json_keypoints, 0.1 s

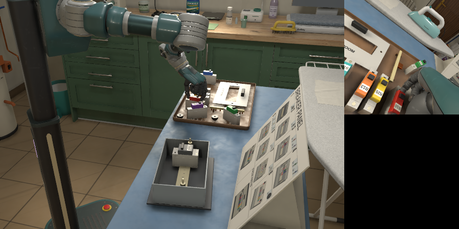R 478 -174 69, -1 0 -100, 63 -78 -1, 25, tips 15 18 124, 15 72 125, 6 44 70, -10 40 63, -21 39 56. Base. Camera -200 -1265 695, 41 78 -48, 88 -47 -1
{"arm": {"points": [479.3, -174.0, 188.7, 464.2, -156.2, 68.8, 492.7, -191.3, 68.5], "thumb": [15.0, 17.8, 124.2], "index": [14.8, 72.3, 125.0], "middle": [6.4, 43.8, 70.0], "ring": [-10.1, 40.5, 62.6], "little": [-20.8, 39.2, 56.2]}, "base": [0.0, 0.0, 0.000]}

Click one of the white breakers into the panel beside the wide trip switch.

{"arm": {"points": [479.2, -173.9, 188.6, 468.8, -162.0, 68.7, 487.8, -185.4, 68.5], "thumb": [16.0, 35.4, 121.2], "index": [17.1, 55.3, 121.0], "middle": [6.4, 43.7, 67.0], "ring": [-10.1, 40.5, 59.6], "little": [-20.3, 40.0, 54.7]}, "base": [0.1, 0.0, 0.000]}
